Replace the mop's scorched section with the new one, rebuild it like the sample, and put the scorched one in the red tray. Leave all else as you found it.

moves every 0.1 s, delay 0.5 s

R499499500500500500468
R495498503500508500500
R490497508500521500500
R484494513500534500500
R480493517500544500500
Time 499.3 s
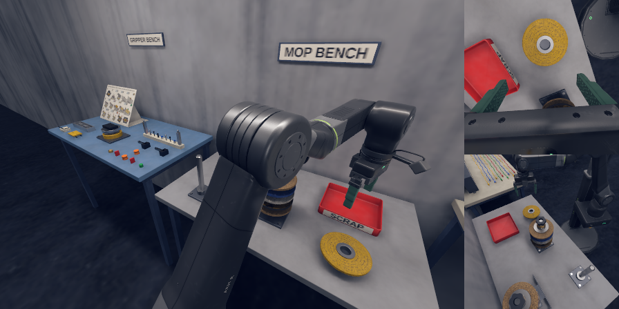C530 R590594356500600500419500442110e509528311

R478492519500550500500
R478492520500552500500
R478492520500552500500
R477492520500552500500
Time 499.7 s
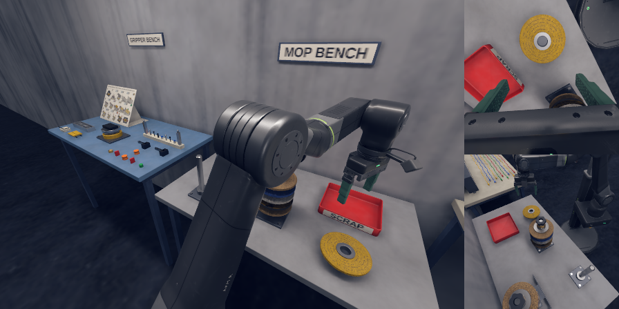C530 R587593360500600500405500468085e507527312

R477492519500552500500
R478492519500552500500
R478492520501552500500
R478492520501551500500
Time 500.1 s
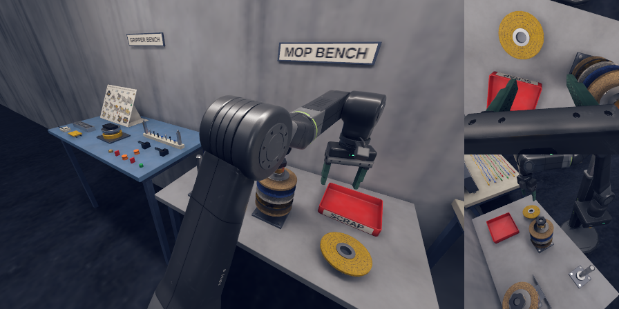C530 R579590367500600500406500534078e504526313

R477492519500551500500
R477492519500552500500
R478493519501552500500
R478494519501552500500
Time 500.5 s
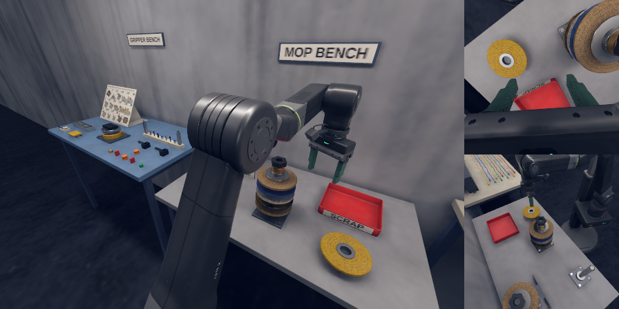C530 R568587377500600500466500594078e498525316

R478495520500552500500
R477497520500552500500
R477499520500552500500
R478500519501551500500
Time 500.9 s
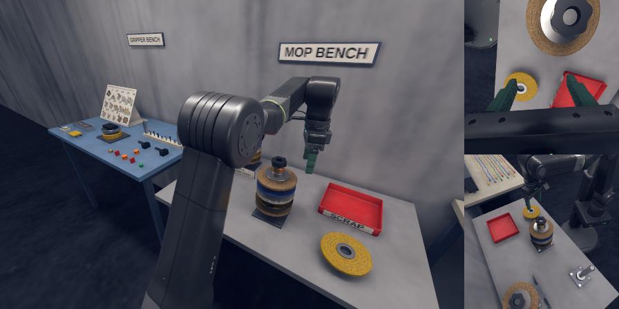C530 R560584385500600500533500594078e495525318

R481502517501545500500
R484501513500535500500
R490500508500522500500
hold
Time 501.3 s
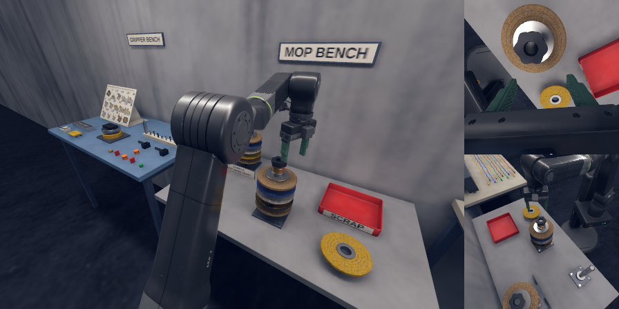C530 R549582395500600499594500534078e491526323

hold
hold
hold
hold
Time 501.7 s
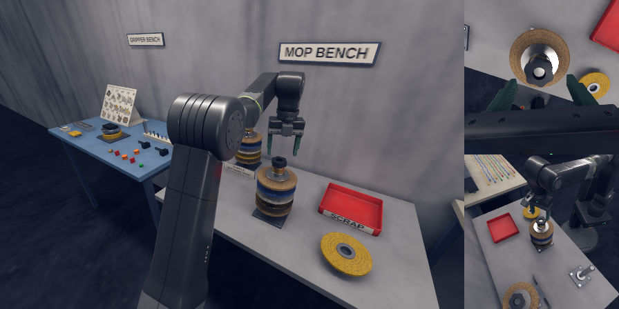C530 R543583401500600499599500484078e490527325

R499499498
hold
R499498498
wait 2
R499508499
